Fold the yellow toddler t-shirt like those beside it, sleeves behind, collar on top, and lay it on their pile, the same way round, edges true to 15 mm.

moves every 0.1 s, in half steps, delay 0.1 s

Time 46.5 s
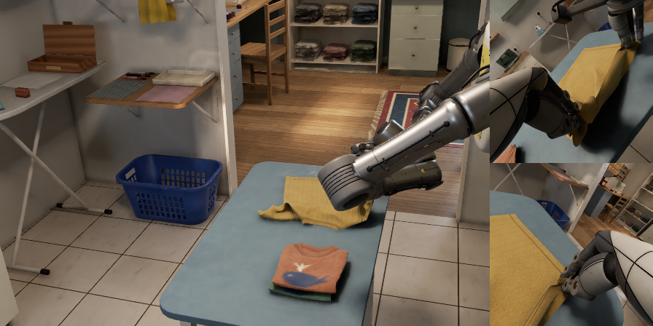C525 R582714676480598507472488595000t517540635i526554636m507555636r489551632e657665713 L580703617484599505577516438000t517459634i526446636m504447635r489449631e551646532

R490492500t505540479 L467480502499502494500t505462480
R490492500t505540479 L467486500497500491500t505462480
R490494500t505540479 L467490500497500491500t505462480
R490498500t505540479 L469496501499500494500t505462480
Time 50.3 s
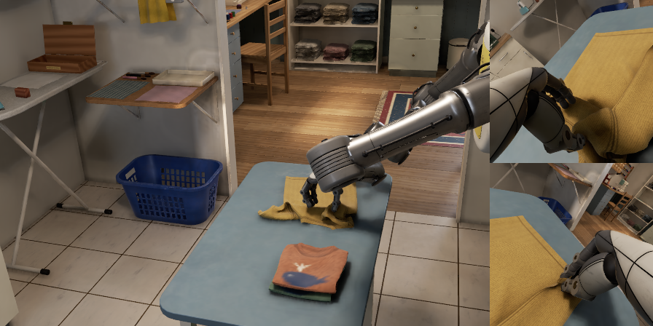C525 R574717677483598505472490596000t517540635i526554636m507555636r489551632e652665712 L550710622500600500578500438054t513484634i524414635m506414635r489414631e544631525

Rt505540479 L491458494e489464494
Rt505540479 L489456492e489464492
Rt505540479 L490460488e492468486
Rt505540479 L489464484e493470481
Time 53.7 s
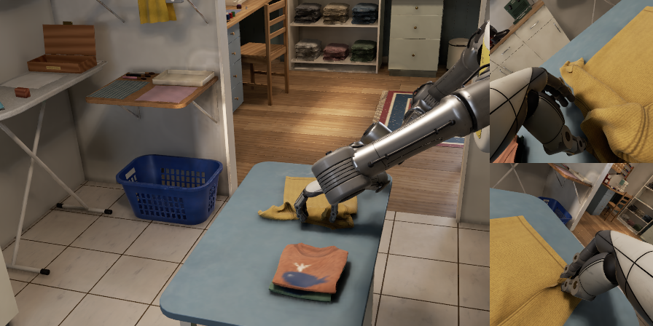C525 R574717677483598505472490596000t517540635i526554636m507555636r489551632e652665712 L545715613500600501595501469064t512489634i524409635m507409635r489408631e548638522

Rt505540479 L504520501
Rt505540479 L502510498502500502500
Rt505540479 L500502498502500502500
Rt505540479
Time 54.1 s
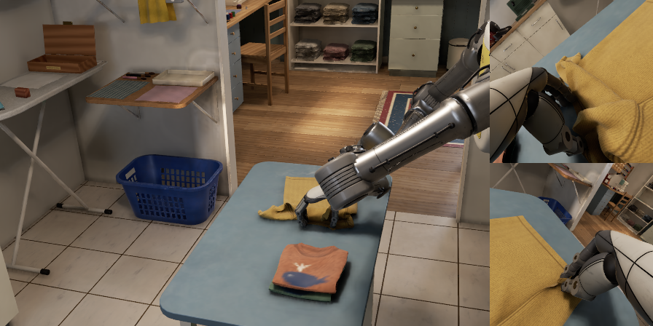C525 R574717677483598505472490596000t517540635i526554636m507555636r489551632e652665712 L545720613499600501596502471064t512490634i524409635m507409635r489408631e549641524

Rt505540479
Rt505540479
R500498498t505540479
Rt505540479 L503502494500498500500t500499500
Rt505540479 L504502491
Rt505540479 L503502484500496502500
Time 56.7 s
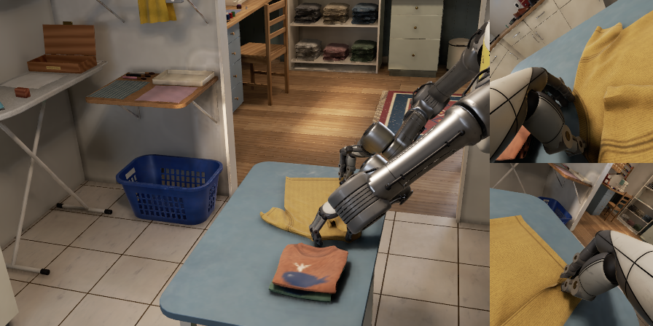C525 R574717677483598505472490596000t517540635i526554636m507555636r489551632e651665712 L553720592499600500600501504064t512490634i524409635m507409635r489408631e555648511

Rt505540479
Rt505540479
Rt505540479
R502500498500500498500t505540479
R500504498499500494500t505540479
R500506500497500491500t505540479 Lt500500499
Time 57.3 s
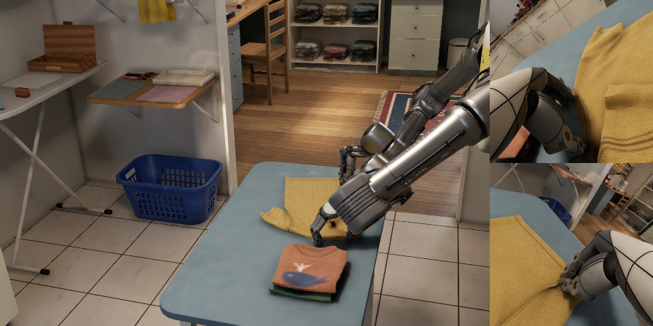C525 R574717677484599505472490596000t517540635i526554636m507555636r489551632e651665711 L553720592498600500600502504064t512490634i524409635m507409635r489408631e555648511

R500508500497502491500t505540479
R500504500497502493500t505540479
R500502498499500496500t505540479 L502502498
R500500498t505540479
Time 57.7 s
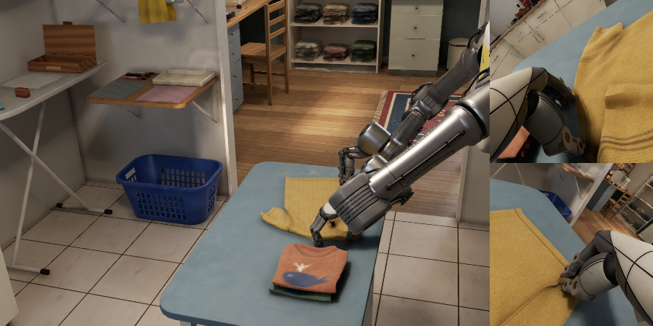C525 R574719677489599504472494596000t517540635i526554636m507555636r489551632e650665711 L553720592498600500600502504065t512490633i524409635m507409635r489408631e555648511

Rt505540479 Lt500500501
Rt505540479
R502500500t504535483i494481491m499491494r500503500 Lt500500501
R501500504t501513494i499502499m500506498r500512501
R501500506t497486499i501520500m500519500r500524502
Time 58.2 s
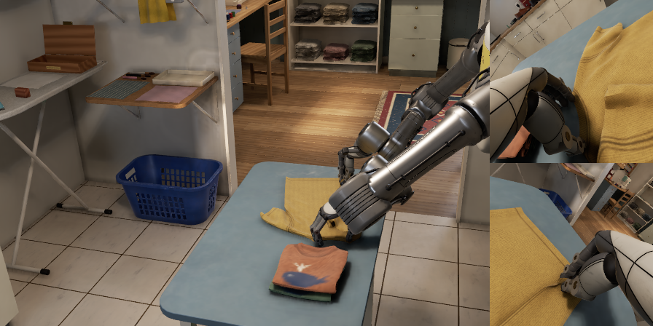C525 R574719677490599503472494596000t517541635i527554636m506555636r489553631e650665711 L553720592498600500600502504064t512490634i524409635m507409635r489408631e555648511

R501500506t496475500i500527500m500523501r500524500
R501498506t495472500i499524499m500518500
R501498506m500513499r500509498
R501498506t499491499m500506499r500507499 Lt500499500
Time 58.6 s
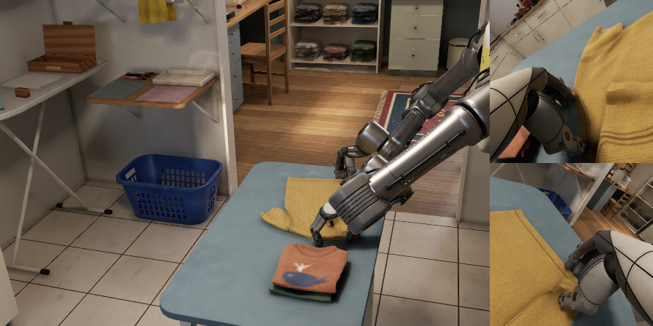C525 R574719679490599503472494596045t513518634i526582635m506579635r489578632e650665711 L553720592499600500600501504064t512490634i524409635m507409635r489408631e555648511

R501500506500500498500
R501500506t500498500
R501498506t500501500
R501498506t500502501
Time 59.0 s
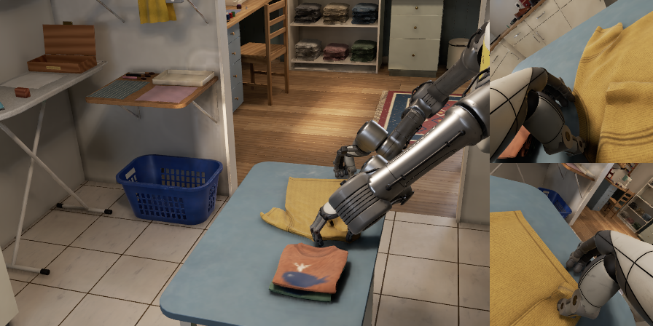C525 R574719680491600503472494596055t512513633i525584635m506583635r489584631e651664712 L553720592499600500600501504064t512489634i524409635m507409635r489408631e555648511

R501498506t500503501
R499500506t500503501
R499500504t501504500
R501498504500500500500e497490506
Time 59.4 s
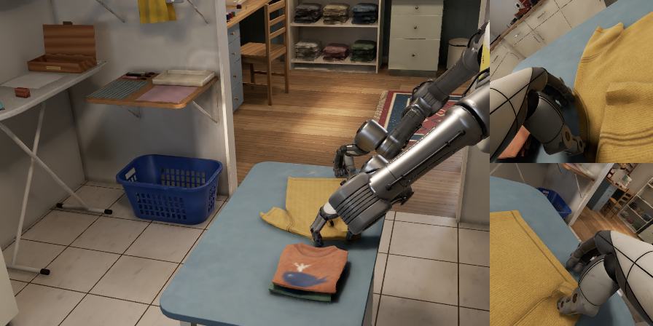C525 R574719681491600503472494596052t513515634i525584635m506583635r489584631e651664713 L553720592498600500600502504064t512489634i524409635m507409635r489408631e555648511

R501498506t501504500
R501500508500500500500
R501500506
R501498504
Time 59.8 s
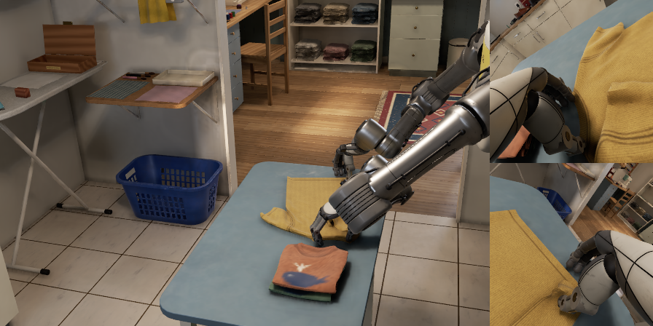C525 R574719683491600503472495596050t513518634i525584635m506583635r489584631e651662714 L553720592499600500600501504064t512489634i524409635m507409635r489408631e555648511

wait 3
Rt500502500 L500502498i500501500
R502496500t501504500i500497501m500497501r500496500 L500498498t501496500i500504500m500504500r500504500
R502490500t501505500i500496501m500496501r500495500 L500492498t501493500i500508500m500507500r500507500
R500482500i500496500m500495500 L500482500t502490500i500510500m500510500r500510500
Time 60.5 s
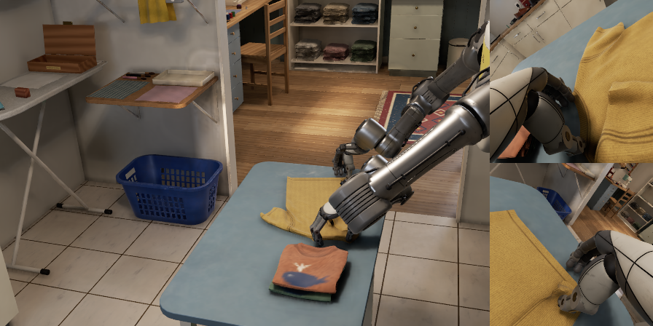C525 R574719683491600503472495596048t513519634i525584635m506583635r489584631e652662714 L553720592499600500600501504063t512489634i524411635m507410635r489409631e555648511

R498474500t500504499m500499499r500495500 L500470502t502489500i500506500m500510500r500510500
R498468500t501511498i499494499m500497499r500494500 L499464504t501487498i500507499m500503499r500506500
R496466499t500501500i500499500m500499500r500499500 L497462506t502474493i499515497m500506498r500505500e487480506
R490472500500500498500t500505500i500496500m500497500r500498500 L492464511t500503501i500501501m500501501r500501500e484478509
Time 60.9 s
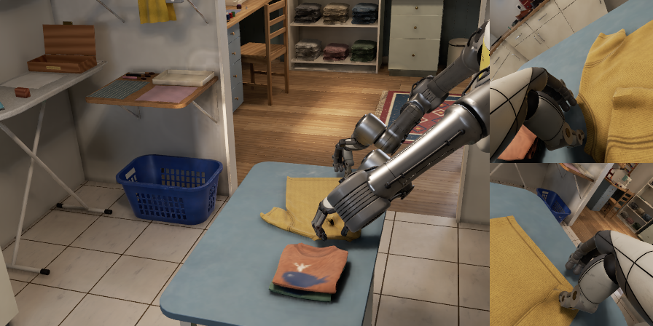C525 R573714684491600503472495596037t515526633i525578635m506579635r489577631e651661715 L553715592498600500600502504039t514476634i524420635m506421635r489421631e554646511

R483480503498500498500t499495501i500501500m500501500r500503500 L485468516500502500500t499507502i501496501m500499501r500501500e484478511
R473486501499500496500i500501500m500501500 L476474522i501494501m500500501
R467486502499500496500 L468474529500504498500i501499500
R461488501499500494500e459488493 L461478536500506498500
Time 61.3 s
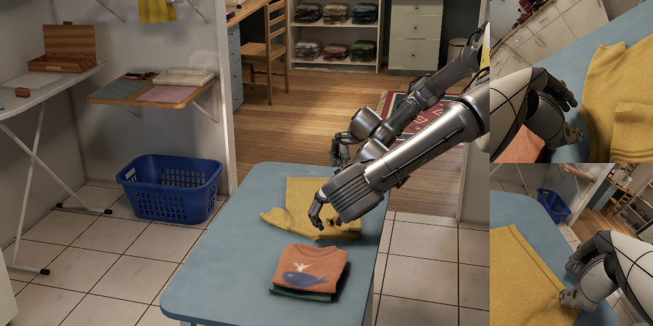C525 R570710684493600502472496596036t514525634i525577635m506578635r489578631e648659715 L549708596498600500600502503037t514475634i525422635m506421635r489422631e551642513

R457488503499500494500t500499500e457486492 L457480539500506498500
R453490502497500493500e455488488 L454482541500506498500
R453492502497500495500e458490486 L452484540500506500500
R455494502499500496500e460490487 L452488540502506500500
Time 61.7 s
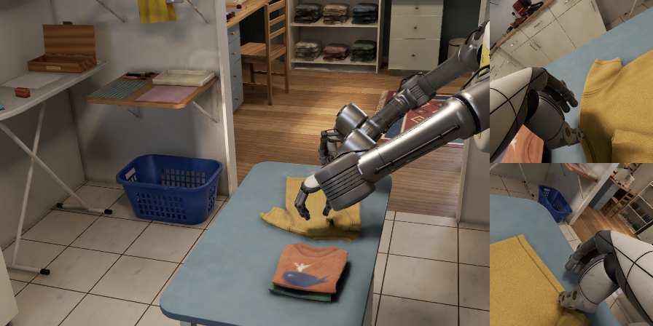C525 R561708685498600501472499596038t514524634i525578635m506578635r489578631e639657714 L541705604500600500600500499036t514475634i525423635m506423635r489422631e548637518

R457496503 L455492537502506500500
R459496501 L457496535
R461498501 L460500533500504500500e492490531
R464500500 L462502532500504502500e493490529
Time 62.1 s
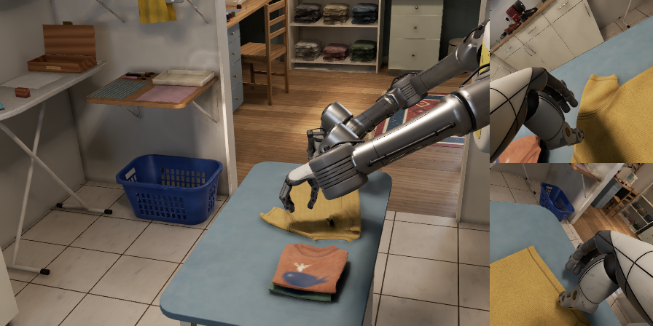C525 R551707685500600500472500596038t514524634i525578635m506578635r489578631e632655711 L531703612500600500600500495036t514475634i525423635m506423635r489422631e546634524

R465504500 L462506532502504502500e495494528
R465506500 L462510530502504502500e499500528
R465508500 L462512530502504502500e501504531
R464508500502500500500 L462516532502504502500e502508533
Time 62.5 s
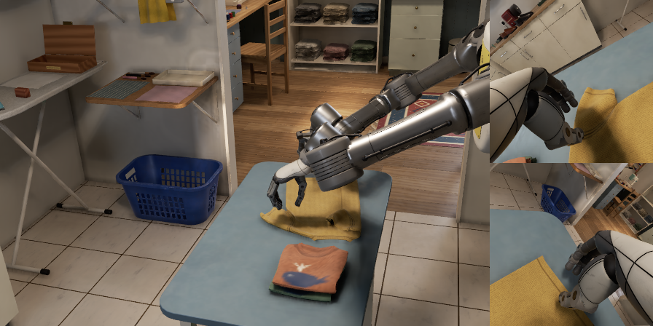C525 R543708686500600500472500596038t514524634i525578635m506578635r489578631e626654708 L522705619500600499600500493036t514475634i525423635m506423635r489422631e545633530

R466510498 L462520530e502508533
R468512498502500502500 L465522528502502502500e504508533
R472512499 L467522525502504502500
R478510498 L474518520
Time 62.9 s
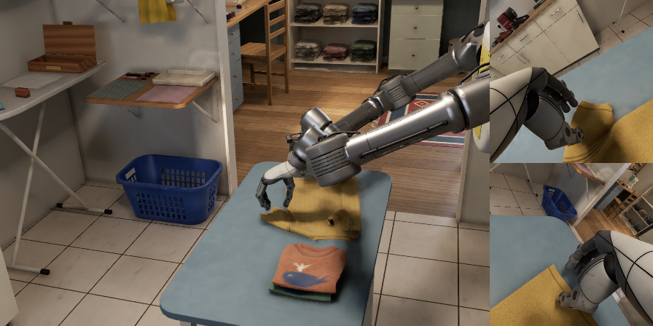C525 R536711686501600501472499596038t514524634i525578635m506578635r489578631e621654704 L514709626499600500600500490036t514475634i525423635m506423635r489422631e545634537

R484508499 L479516515
R488504498502500502500 L488510510
R492502499 L493506505
hold
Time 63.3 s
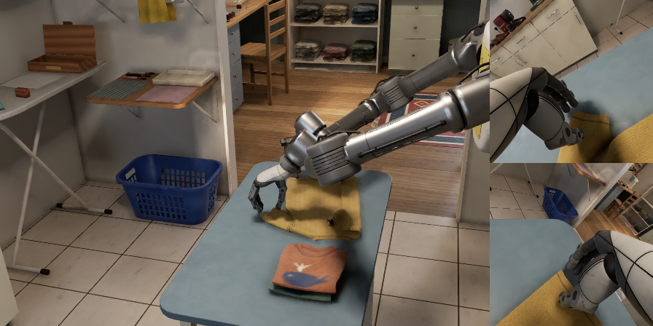C525 R531713686500600501472499596038t514524634i525578635m506578635r489578631e618654701 L509713629499600500599501489036t514475634i525423635m506423635r489422631e546636541

hold
hold
R502500500 L500502498t499504500i500496500m500496500r500496500
R502504500 L500506500
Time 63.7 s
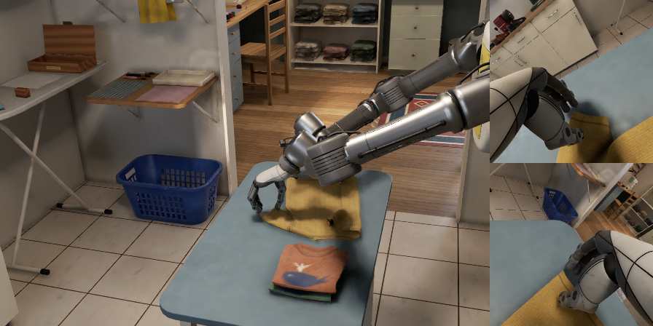C525 R531713686499600502472498596038t514524634i525578635m506578635r489578631e618654701 L509713630499600500599501489036t514475634i525423635m506423635r489422631e546636541

R502510498 L500510500m500496500
R502514498 L500512498
R502514498 L499514496t500501500
R504514501 L499514496
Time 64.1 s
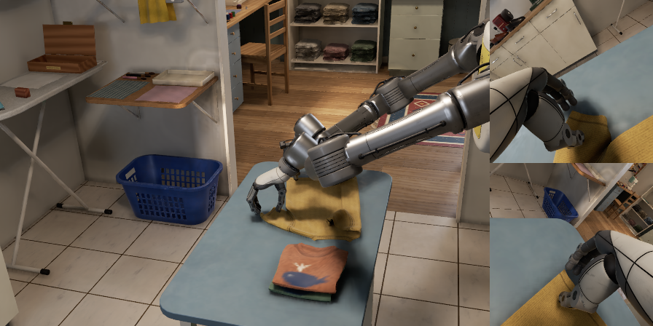C525 R531716686499600502472498596038t514524634i525578635m506578635r489578631e618655700 L508716630499600500599501489044t514479634i525419635m506419635r489419631e547637542

R504514501 L498514498
R504516499 L498514498
R502512498 L498512498
R502508498 L500510498
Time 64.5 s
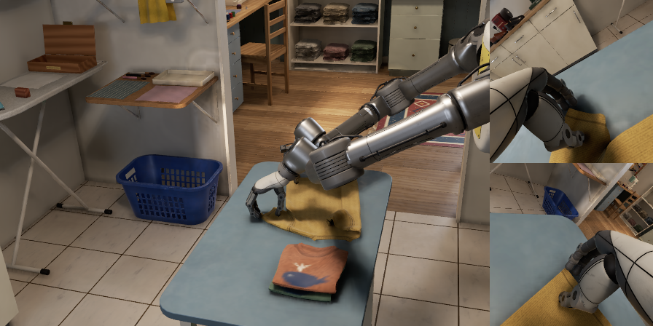C525 R531719687499600502472498596038t514524634i525578635m506578635r489578631e619656699 L508719630499600500599501489045t514480634i525419635m506418635r489418631e548639543

hold
hold
hold
R500502498t500501500i500499500m500499500r500499500 L504504499t500499500i500501500m500501500r500502500e499498504
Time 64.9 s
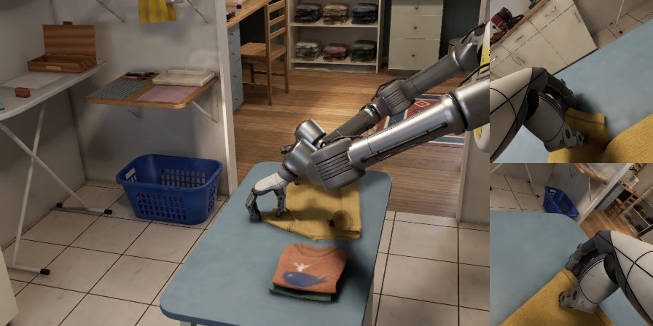C525 R531720686499600502472498596038t514524634i525578635m506578635r489578631e619657699 L507720630499600500599501489045t514480634i525419635m506418635r489418631e548640543

R503502496t501504500i500496500m500496500r500495500 L507504497t501496500i500504500m500504500r500505500
R503502494e494496497 L507504497
R503502492i500496500m500496500r500495500 L508504499t501497500i500504500m500504500r500505500
R503504494t500503500i500496500m500496500r500495500 L508504499t500497500i500504500m500504500r500505500
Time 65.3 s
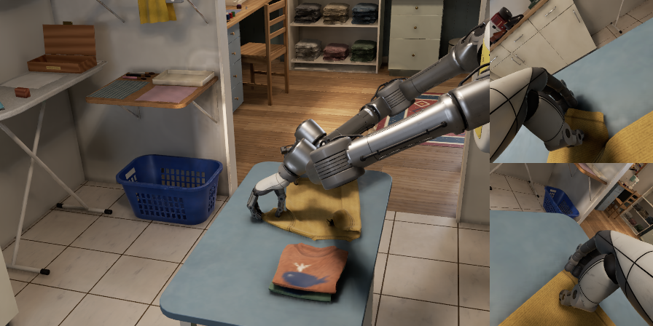C525 R531720686499600502472498596031t515527634i525574635m506574635r489574631e619656699 L508720629499600500599501489039t514477634i525422635m506422635r489423631e548639543

R503502494t500503500i500496500m500496500r500495500 L509504497i500504500m500504500r500505500
R503502494i500496500m500496500r500495500 L509504497t500498500i500504500m500504500r500505500
R503504492t500502500i500496500m500496500r500495500 L509504497500500502500t500498501i500504500m500504500r500505500
R503502492t500503500i500496500m500496500r500495500 L509504497i500504500m500504500r500505500
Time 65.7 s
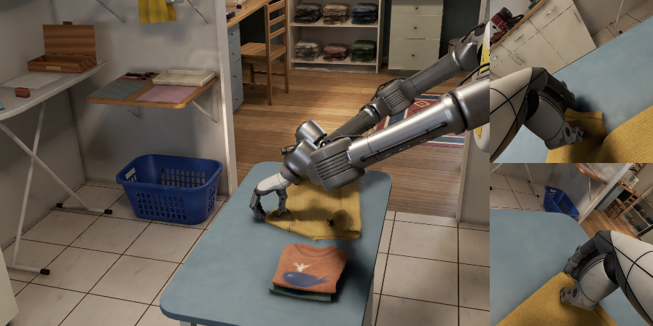C525 R532720685499600502472498596023t515530634i525570635m506570635r489568631e618656699 L509720629499600500599501489030t515473633i525427635m506427635r489429631e548639542

R503502492t500502501i500496500m500496500r500495500 L508504499t500498501i500504500m500504500r500505500
R503502494t500502501i500496500m500496500r500495500 L508504499t500498500i500504500m500504500r500505500
R503502494t500502501i500496500m500495500r500495500 L508506499t500497500i500504500m500504500r500505500
Rt500503500i500495500m500495500r500495500 Lt500497500i500504500m500504500r500505500
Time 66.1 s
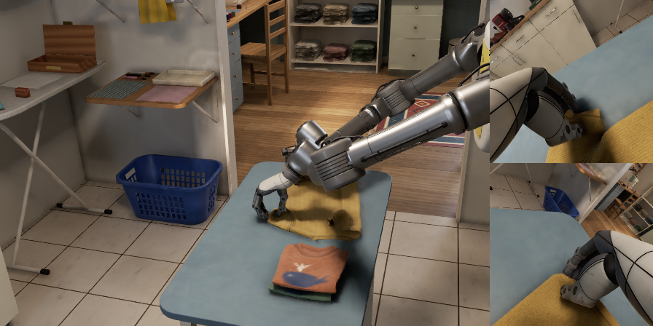C525 R532720684499600502472498596014t516535634i525565635m506565635r489562631e618657698 L511720629498600500599502489020t516468634i525432635m506432635r489436631e548640542

Rt501504500i500495500m500495500r500495500 L504504499t500498501i500504500m500504500r500505500
Ri500495500m500495500r500495500 Lt500498501i500505500m500505500r500505500
Rt501504500i500495500m500495500r500495500 Lt500497501i500505500m500505500r500505500
Rt501504500i500495500m500495500r500495500 Lt501496500i499505500m500505500r500505500
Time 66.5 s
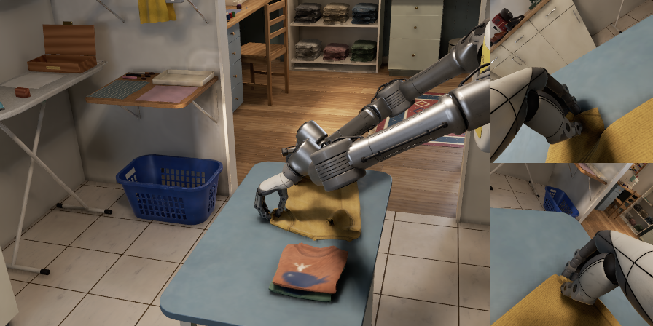C525 R532720683499600502472498596004t517538634i525559636m506559635r489555631e618657698 L511720629498600500599502489012t516466634i525438635m506437635r489442631e548640542

Rt501504500i500494500m500495500 Lt501494500i499505500m500505500r500505500
R502504500t501505500i500494499m500494500 Lt501494500i500505500m500505500r500505500
Rt501508498i499495498m500497498 Lt501494500i500505500m500505500
Rt503524492i496487495m499492496 Lt501494500i500506499m500505500
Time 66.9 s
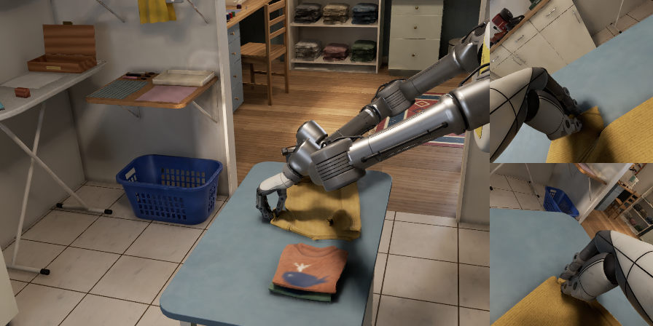C525 R532720683499600502472498596000t517539635i526554636m507555637r489551631e618657698 L511720629498600500599502489002t517461635i525443636m506443636r489448632e548640542

Rt505537483i494480491m499488493 Lt500498500i500506499m500506500
Rt505539480i494477489m499487493 Lt502483494i498509496m500505497
Rt505539480 Lt504468487i495516493m499510495
Rt505539480m498487493 Lt506457478i493521489m499513492
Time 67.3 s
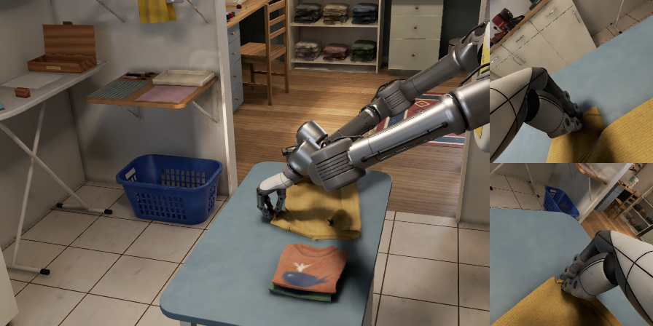C525 R532720683499600502472498596000t517542635i525553635m508554636r489551631e618657698 L511719629498600500599502489000t516461635i525448635m507446636r489449632e548640542

Rt505539480 Lt506457479i495522489
Rt505539480m499486493 Lt506458479
Rt505538480m502490495 Lt505460479m503508495
Rt505538480 Lt505461479
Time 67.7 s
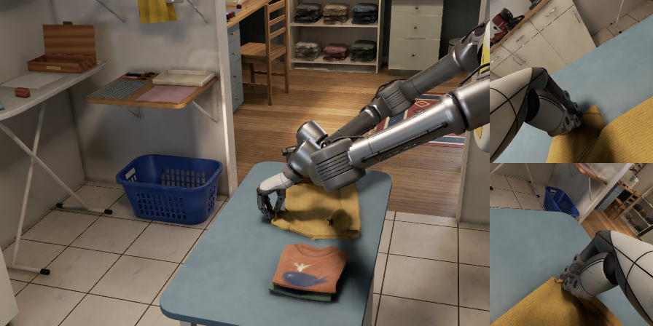C525 R532720683499600502472498596000t517543634i526553635m504550634r489550631e618657698 L511720629498600500599502489000t517458635i525446636m503449634r489451631e548640542

Rt505538480i493478489 Lt505461480m502509495
Rt505538480m498488494 L502504498t505461479r500499500
R502502500t505538480 L504500499t505461479
R502500498500500502500t505538480 L504494499t505461479
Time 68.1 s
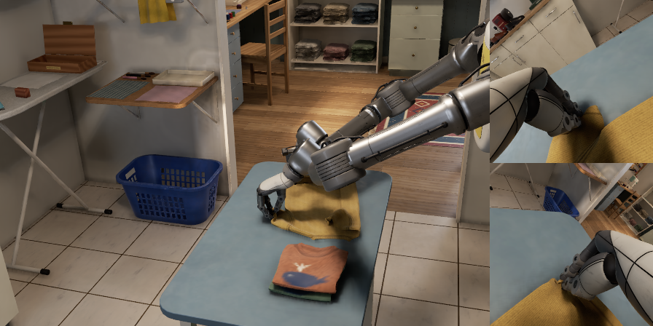C525 R532720683499600502472498596000t517543634i526553635m506552636r489551631e618657698 L511720629498600500599502489000t517457635i526446636m507448635r489449631e548640542

R504496499499500504500t505538480m499488493 L507484497500500502500t505461479
R506490499499500506500t505538480 L511474498t505461479
R509486497501500508500t505538480 L514466498501500504500t505461479
R509484497500500510500t505538480 L517464497501500506500t505461479
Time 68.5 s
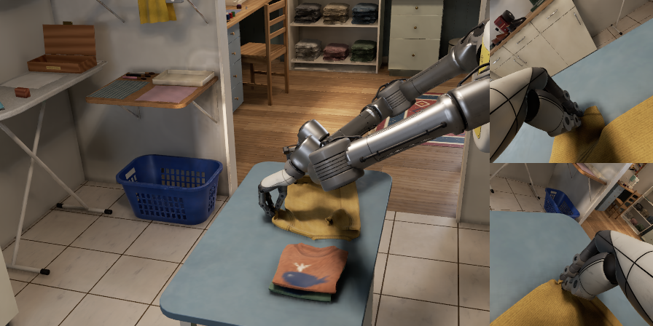C525 R532719683496600501472498596000t517543634i526553635m508552636r489551631e620657699 L512716629497600500599503489000t517457635i526446636m507448635r489449631e548639541

R509484497500500510500t505538480 L519464497501500506500t505461480e493484495
R509486497500500510500t505539480 L521468498501500506500t505461480e492486497
R511488498500500512500t505538480 L523468496500500510500t505461479e496494497
R511488496502500514500t505539480 L529472495500500512500t505461479e498498498
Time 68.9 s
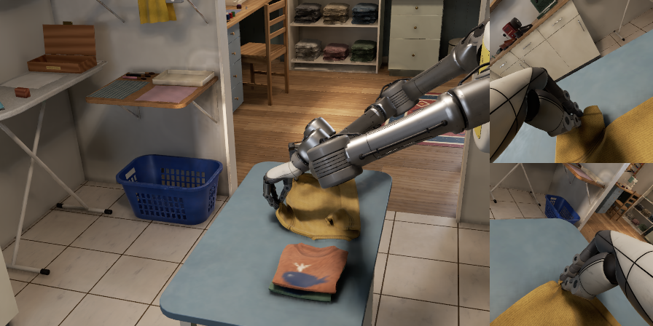C525 R534716683489599501472495596000t517543634i526552635m508553636r489551631e623658702 L516709629492600501599508489000t517457635i526446636m507447635r489449631e546636539

R511488496501500516500t505538480 L533474496502500514500t505461479
R513492496501500516500t505538480 L535476496502500514500t505461479
R513492496503500519500t505538480 L537480496501500516500t505461479
R513492496503500519500t505538480e521504510 L537484496501500516500t505461479
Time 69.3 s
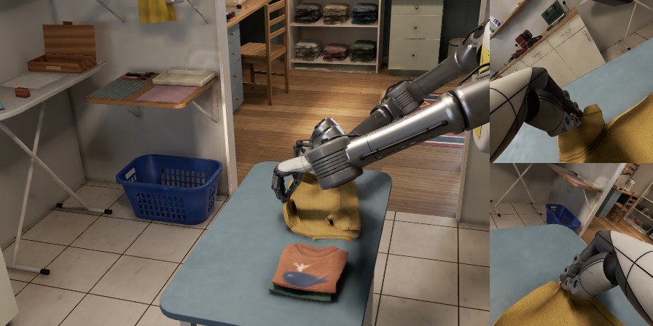C525 R535714682477597502473491596000t517543635i526552635m508553636r489551631e628659704 L522704628482598503598518489000t517457635i526446636m507447635r489449631e546636538

R515494497503500519500t505539480 L540488495501500516500t505461479
R515494497502500521500t505539480 L540488495501500518500t505461479
R517496495502500521500t505539480 L541492495501500518500t505461479e506514509
R515494495501500518500t505539480 L538492494501500516500t505461479m499511494e506512513
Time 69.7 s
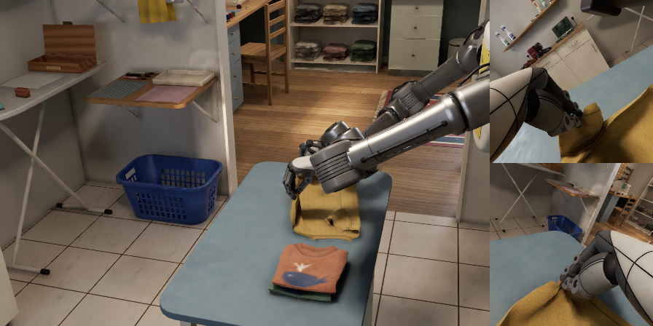C525 R537713682464593504474486596000t517543635i526552635m508553636r489551631e633661706 L529701627469595504594531489000t517457635i526446636m507447635r489449631e548639538

R515496497501500516500t505539480 L533494496502500514500t505461479e506512511
R511498498502500513500t505539479 L525498496500500510500t505461479
R506498499501500508500t505539479 L517498497501500506500t505461479
R504498499501500504500t505539479 L511498498499500504500t505461479
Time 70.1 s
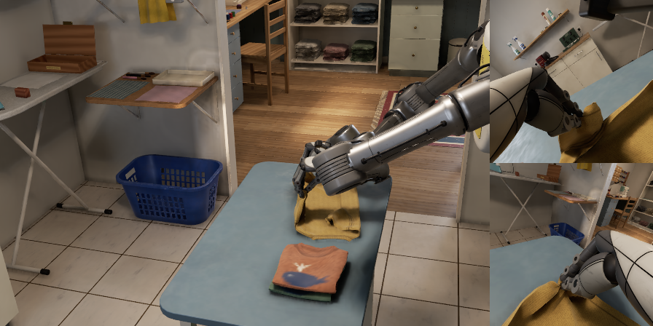C525 R539712681454589505476482595000t517543635i526552635m508553636r489551631e638663707 L535700626461592505591539489000t517457635i526446636m508447635r489449631e549642540

R502498498t505539479 Lt505461479
Rt505539479 Lt505461479
Rt505539479 Lt505461479
Rt505539479 Lt505461479
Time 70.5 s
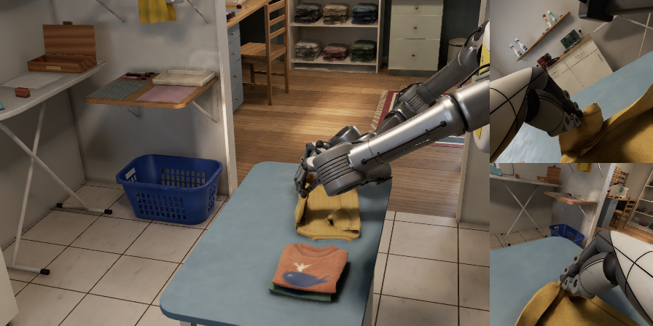C525 R540712682453588506476481595000t517543635i526552635m508553636r489551631e638663707 L536700626460591505591541489000t517457635i526446636m508447635r489449631e550643541

Rt505539479 Lt505461479
Rt505539479 Lt505461479
Rt505539479 Lt505461479
Rt505539479 Lt505461479
Rt505539479 Lt505461479
Rt505539479 Lt505461479
R504498499500500502500t505539479 L507500497502500502500t505461479
R507498497501500506500t505539479 L513500496501500504500t505461479
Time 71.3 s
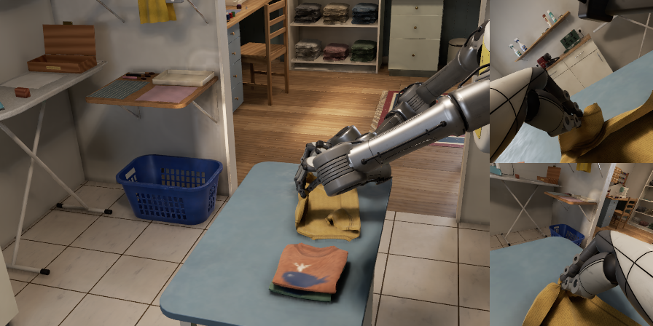C525 R539712682454588506476482595000t517543635i526552635m508553636r489551631e638663707 L536700626460591505591540489000t517457635i526446636m508447635r489449631e550642541

R511498498500500510500t505539479 L521502496501500508500t505461479
R513498496502500513500t505539479 L529504495502500513500t505461479
R517498497501500516500t505539479 L536506494502498514500t505461479
R517500497503500519500t505539479e520506503 L538508492501500516500t505461479e515520519
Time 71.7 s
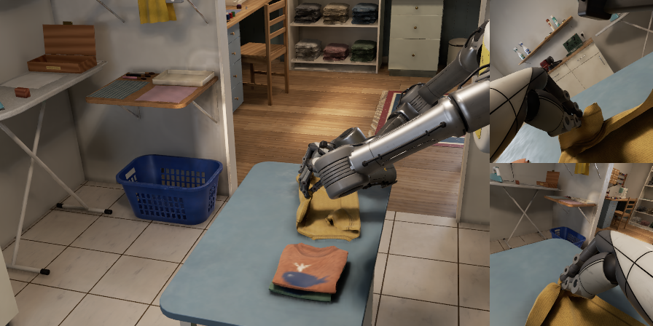C525 R541712681448585506478480595000t517543635i526552635m508553636r489551631e641665707 L539700626455589506588545490000t517457635i526446636m508447635r489449631e551645542

R517500497503500519500t505539479 L540510495501500516500t505461479e515520521
R516502499501500516500t505539479 L538514494501500516500t505461479e517524519
R517504497502500514500t505539479 L538516494502500514500t505461479
R515504497502500514500t505539479 L536518494502500514500t505461479e529538509
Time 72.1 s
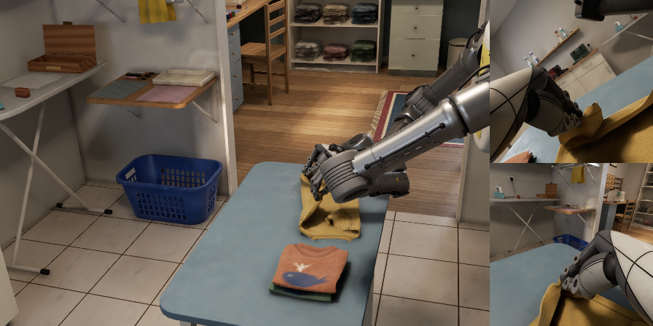C525 R544712681438578507480476595000t517543635i526552635m508553636r489551631e646666708 L546703625445583507583555490000t517457635i526446636m508447635r489449631e555650546

R515504497502500514500t505539479 L533520496502500514500t505461479e544560494
R515504497502500514500t505539479 L532522493502498514500t505461479e554568483
R513506496502500514500t505539479e519512493 L532524493502500513500t505461479e553562485
R513506496502498513500t505539479e522518488 L532524493502500513500t505461479e546550490
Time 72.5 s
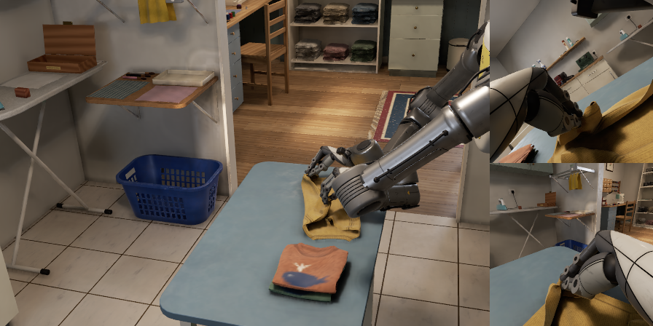C525 R546712681431572508483473595000t517543635i526552635m508553636r489551631e650668708 L553706624437577507577563491000t517457635i526446636m508447635r489449631e563661545

R511506496502498511500t505539479e524520488 L527524495502500513500t505461479e540540495
R511504498502500511500t505539479e521518485 L523520496502500511500t505461479e533532496
R507504497t505539479e517516487 L517514497501500506500t505461479e525524494
R506502499499500504500t505539479e514514488 L511510498t505461479e519518493
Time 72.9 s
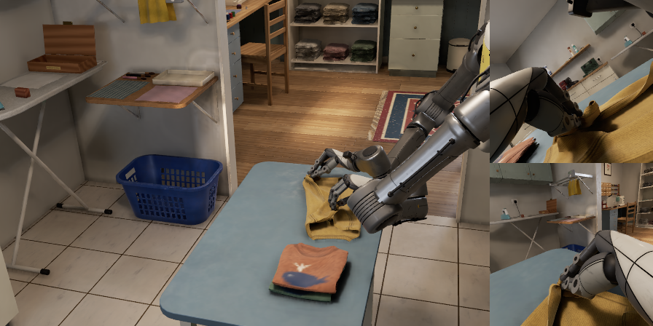C525 R548714680425566508484470594000t517543635i526552635m508553636r489551631e655671705 L558711623431572508571570492000t517457635i526446636m508447635r489449631e571670544

Rt505539479 L504504499500500502500t505461479
R502498498500500502500t505539479 L503500496t505461479
Rt505539479 Lt505461479
Rt505539479 Lt505461479
